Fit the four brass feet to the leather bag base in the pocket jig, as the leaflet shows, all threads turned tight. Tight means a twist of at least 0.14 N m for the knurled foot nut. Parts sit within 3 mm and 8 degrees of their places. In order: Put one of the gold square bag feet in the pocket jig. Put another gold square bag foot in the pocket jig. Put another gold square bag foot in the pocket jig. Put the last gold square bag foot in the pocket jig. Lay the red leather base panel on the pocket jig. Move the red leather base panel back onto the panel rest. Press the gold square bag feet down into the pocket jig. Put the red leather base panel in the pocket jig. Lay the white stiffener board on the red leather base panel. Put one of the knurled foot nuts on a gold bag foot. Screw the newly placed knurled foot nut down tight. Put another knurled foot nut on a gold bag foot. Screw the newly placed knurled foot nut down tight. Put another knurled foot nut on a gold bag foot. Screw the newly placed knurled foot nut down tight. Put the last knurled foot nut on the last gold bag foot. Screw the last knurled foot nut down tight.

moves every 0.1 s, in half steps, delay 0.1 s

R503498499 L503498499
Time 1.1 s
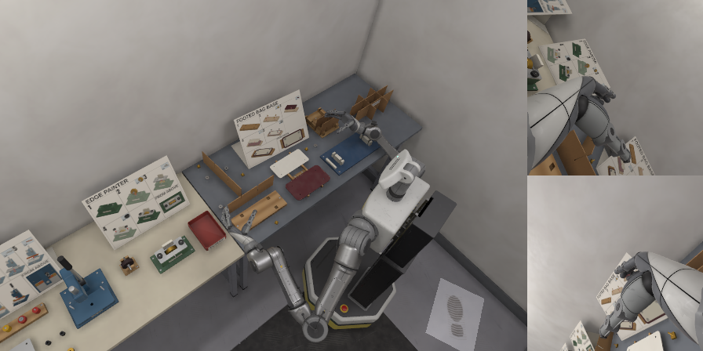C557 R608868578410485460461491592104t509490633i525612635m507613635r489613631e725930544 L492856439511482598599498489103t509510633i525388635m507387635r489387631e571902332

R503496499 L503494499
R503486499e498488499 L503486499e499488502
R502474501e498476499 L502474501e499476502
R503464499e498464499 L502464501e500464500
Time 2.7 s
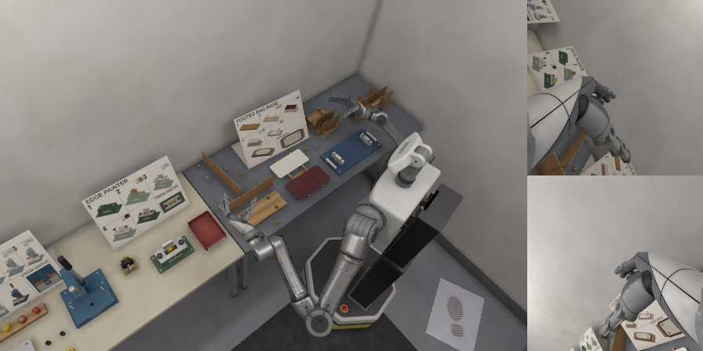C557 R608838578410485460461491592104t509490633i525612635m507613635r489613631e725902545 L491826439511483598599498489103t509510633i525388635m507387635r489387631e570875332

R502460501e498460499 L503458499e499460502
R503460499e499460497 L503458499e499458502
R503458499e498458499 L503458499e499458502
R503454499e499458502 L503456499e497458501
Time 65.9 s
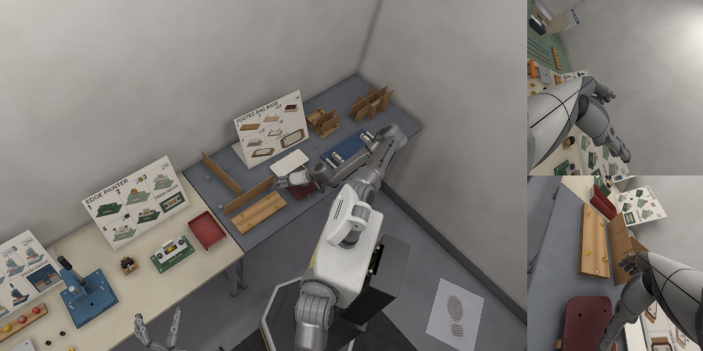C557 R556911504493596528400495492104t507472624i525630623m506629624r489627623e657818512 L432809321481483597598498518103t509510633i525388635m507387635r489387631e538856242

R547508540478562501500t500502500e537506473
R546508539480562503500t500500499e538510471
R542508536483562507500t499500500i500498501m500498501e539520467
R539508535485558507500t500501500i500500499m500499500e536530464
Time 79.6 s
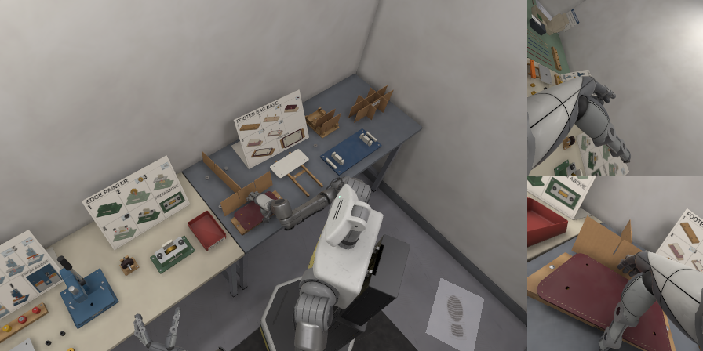C557 R511924475484599504441487579104t507476626i525625627m506625628r489625624e615886488 L431810321481482597598498518103t509510633i525388635m507387635r489387631e539856242

hold
R502502501498500499500
R502506501496498492500t500499500
R502508501492498487500
R500506500491498484500
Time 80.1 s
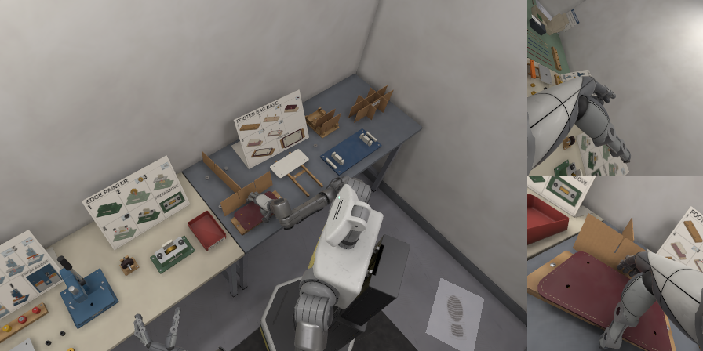C557 R511925475486599503440489579104t507478627i525624628m506625628r489625624e614886488 L431810321481482597598498518103t509510633i525388635m507387635r489387631e539856242

R500504500491498484500
hold
hold
hold
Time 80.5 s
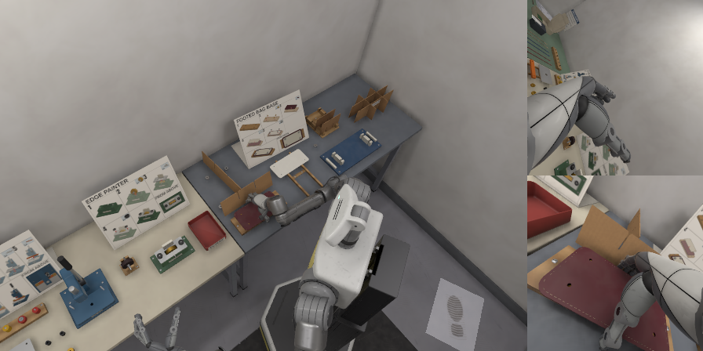C557 R511926475496600496438500579104t507478627i525624628m506625628r489625624e611886489 L431810321481482597598498519103t509510633i525388635m507387635r489387631e539856242

Rt500502501i500498502m500498502r500499501
Rt501505503i500495504m500494504r500495503
Rt501509505i500494504r500492505
Rt501508504i500492504m500494503r500496503
Rt499494497i500496501m500495503r500496503
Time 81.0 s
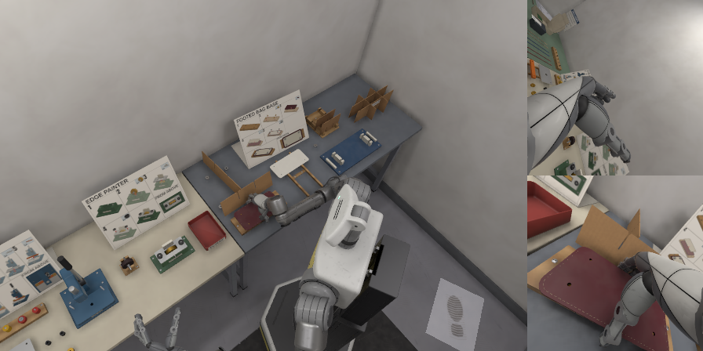C557 R511926475496600496438500579104t508480628i525622630m506621631r489622626e611886489 L431810321481482597598498518103t509510633i525388635m507387635r489387631e539856242

R502500501t499497498i499494502m500499500r500495503
Rt499505501i499492502m500499499
Rt499512504i499490503m500498499
Rt499510504i500492503m500498500
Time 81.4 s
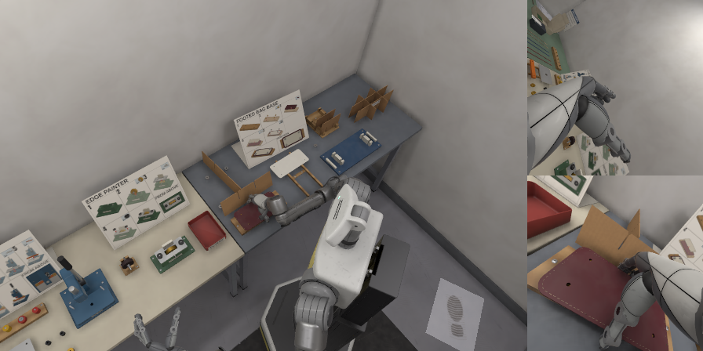C557 R511926475496600497439500579104t507479628i525617632m506617632r489614631e611886489 L431810321481482597598498519103t509510633i525388635m507387635r489387631e539856242

Rt499513503i500487505m500495502r500497500
Rt499515503i500485506m500494503r500494500
Rt499516503i499482506r500498501
Rt499513502i499482506r500498501
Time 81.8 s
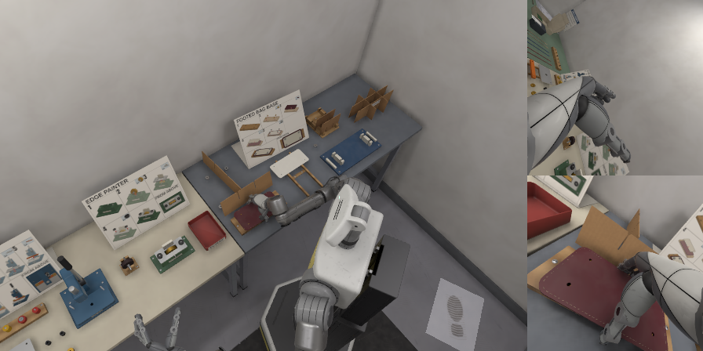C557 R511925474496600497439500579104t508484630i525619632m506612634r489614630e611886489 L431810321481482597598498518103t509510633i525388635m507387635r489387631e539856242

Rt498507501i499484506m500499501r500499500
R502496501t498504500i499485505m500501500r500498501
R502486501t498502500i499486505r500498500
R502476501t498502500
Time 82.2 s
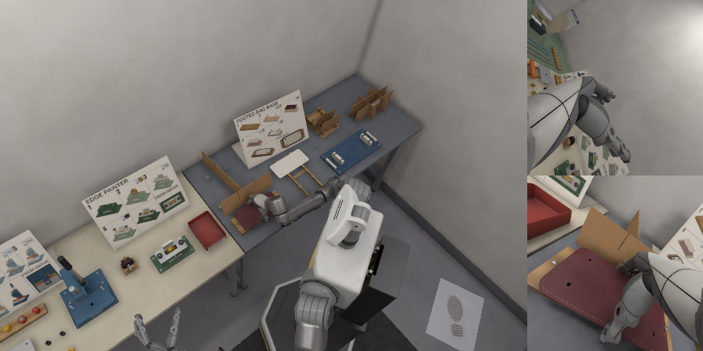C557 R511925475495600497439500579104t508483629i525620632m506612635r489615630e611886489 L431810321481482597598498518103t509510633i525388635m507387635r489387631e538856242

R502468501t498505501m500498500r500497501
R504462501t498509502i499487504m500497500r500499501e485492512
R504464501t498510502r500498501e485492512
R502478501t498510502m500496500r500497501e489496507
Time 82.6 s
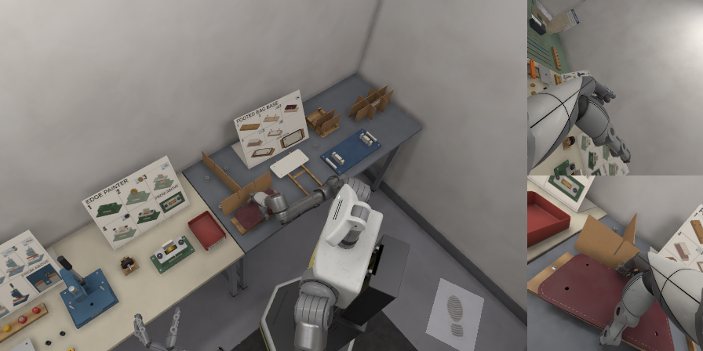C557 R511919475496600496439500579104t508482629i525615634m506613635r489614631e609885491 L431810321481482597598498518103t509510633i525388635m507387635r489387631e539856242

R502492501t498509502r500495501e493498502
R502498501t498509502
Rt497509502
Rt497509501i499489503r500496501
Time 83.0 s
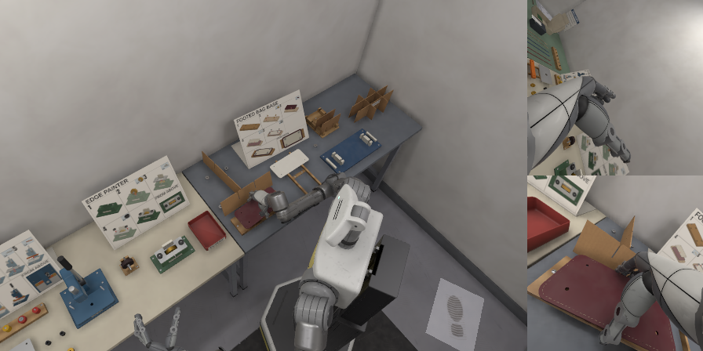C557 R511916475496600497439500579104t508483629i525615634m506614635r489614631e608884492 L431810321481482597598498518103t509510633i525388635m507387635r489387631e538856242

Rt497509501
Rt497508501
Rt497508502i499487504m501495501
Rt497511502i499485504m501494501r501495501
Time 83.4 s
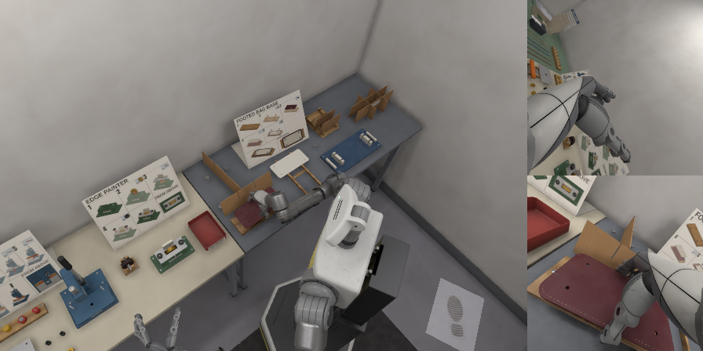C557 R511916475496600497439500579104t508484629i525616634m506614634r489614631e608884492 L431810321481482597598498518103t509510633i525388635m507387635r489387631e539856242

Rt497512502
Rt497511502i499487504
R505496504t496509501i499488503
R514488514500496500500t496508501i499487504
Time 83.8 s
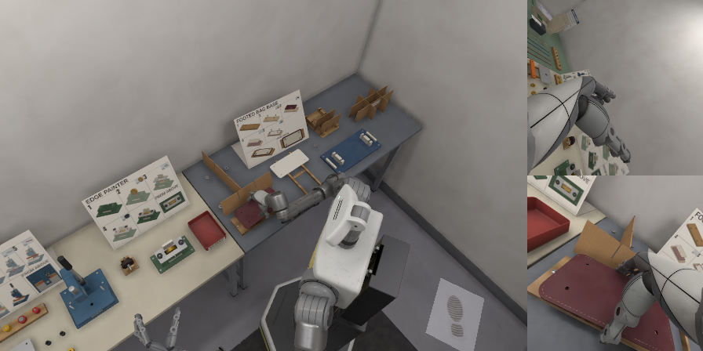C557 R511916475496600497439500579104t508484629i525615634m507614635r489614631e608884492 L431810321481482597598498518103t509510633i525388635m507387635r489387631e539856242

R528480529500492500500t496508501i499489503m500495500
R550484550499482502500t496508501r499495502
R569494564499472504500t496508501e612418561
R583502572498468506500t496508501i499494502m500494501r500494502e631390561
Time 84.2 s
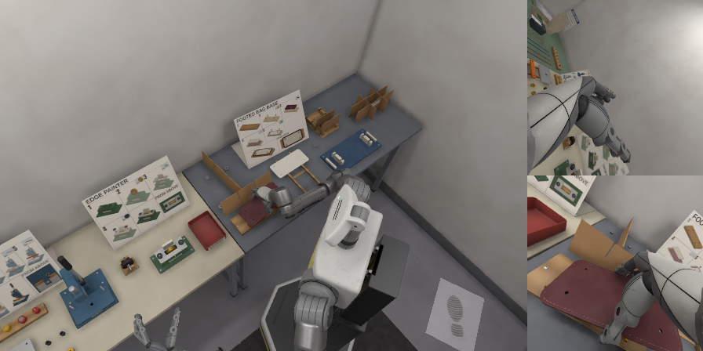C557 R517914480496600496433500574104t508483629i525612635m507614635r489614631e617879497 L431810321481482597598498518103t509510633i525388635m507387635r489387631e539856242

R591502572498468506500t496508501i500502499m500491501r501491502e633376549
R593498569498480506500t496510502r501490502e623380530
R593494567498494506500t496510501e609392511
R593492567498510506500t495510501m500490501e599412488
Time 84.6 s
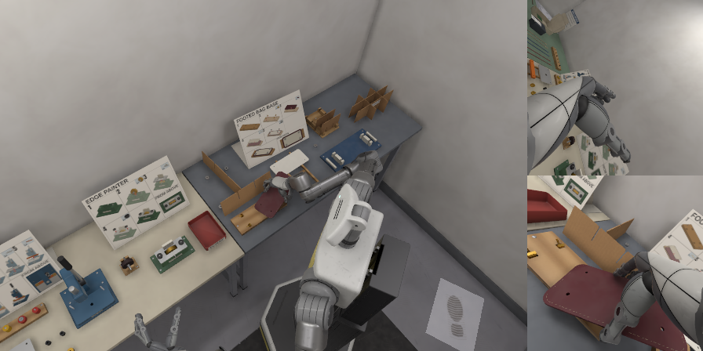C557 R535914494493600494419498559104t508485629i525605637m507615634r488615631e644855506 L432809321481483597598498518103t509510633i525388635m507387635r489387631e539856242

R593496567500520506500t495509501i500504499r502489502e593434471
R594506565500524506500t495507501i500498500m500492501r502490502
R595520561500524506500t494508501m500491501
R591528555501520504500t494508501
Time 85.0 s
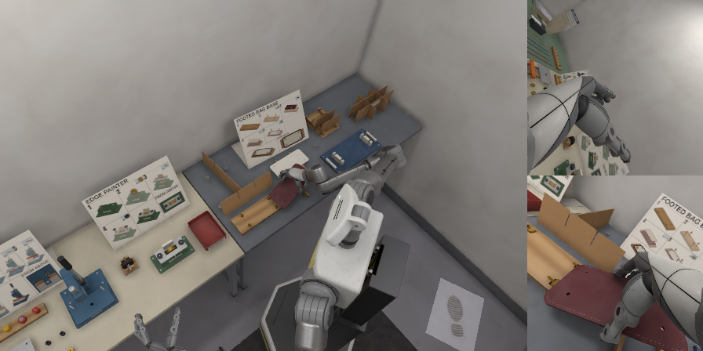C557 R555913507488599493426495567104t508486630i524604637m507615634r488615631e664839501 L431810321481482597598498518103t509510633i525388635m507387635r489387631e538856242

R583532548501516504500t494508500r502489502
R572528542501514504500t499512503i500504499m499498501r500499499
R558524533501512503500t499496501i500515496m500508499r499509497
R537522521r499509498
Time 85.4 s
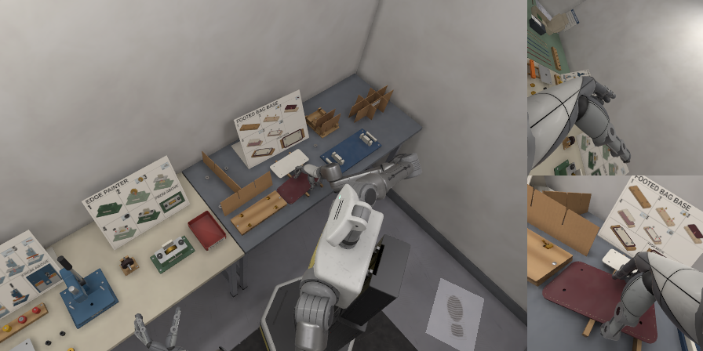C557 R572919518483598495435493576093t509493631i524597639m507607635r490607633e677837488 L432809321481482597598498518103t509510633i525388635m507387635r489387631e538856242

R514514509500504500500m500505499
Ri501510497
hold
Ri501506498
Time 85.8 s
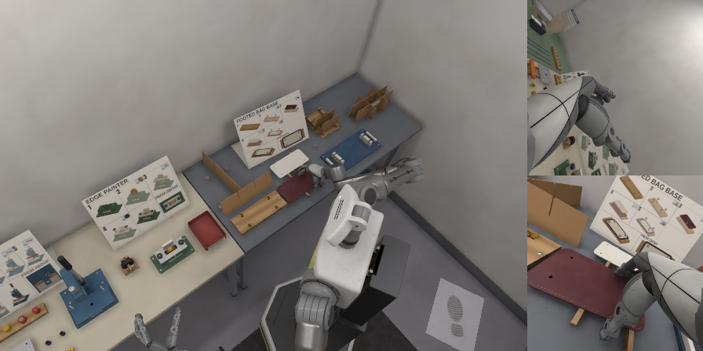C557 R577922520482598495438493578104t508487632i524609636m507615634r489616630e679838484 L432809321481483597598498518103t509510633i525388635m507387635r489387631e538856242

Ri500501499
hold
R502500501
R502496501
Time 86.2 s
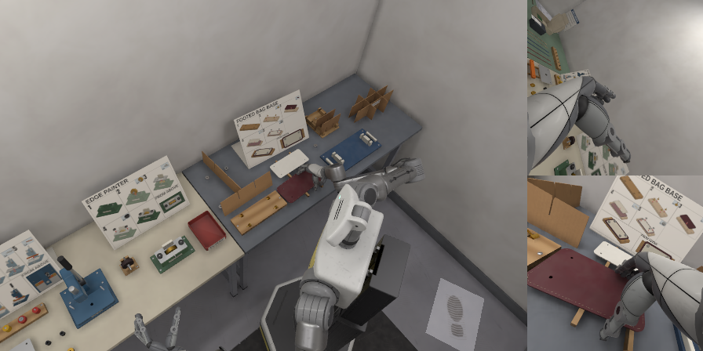C557 R577922520483598495438493578104t508487632i525614634m506615634r489616630e679839484 L432809321481483597598498518103t509510633i525388635m507387635r489387631e538856242

R502482501
R500466500
R500452500
R501450498
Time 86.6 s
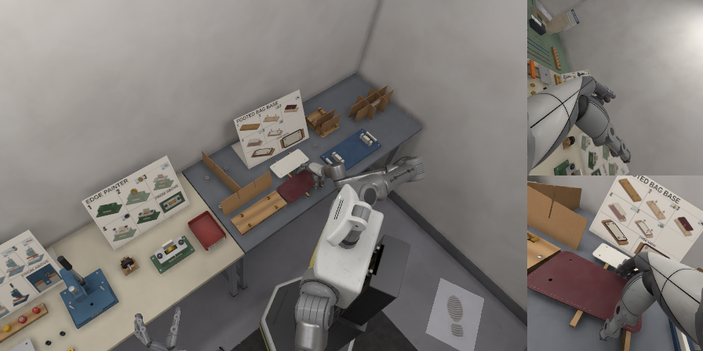C557 R577920521483598496438493578104t508487632i525614634m506615634r489616630e680836485 L432809321481483597598498518103t509510633i525388635m507387635r489387631e538856242

R501468498
hold
R500498500
hold
